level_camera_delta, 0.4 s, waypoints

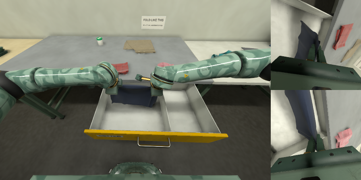R 99 388 339, 1 85 52, 2 -52 85, 7. L -107 385 345, 1 86 52, 1 -52 86, 8. Base. Head 0 50. Camera 1276, 0 77 64, 100 0 0

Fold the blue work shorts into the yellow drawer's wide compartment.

R500499500500500500497 L500499500500500500497 B500500500
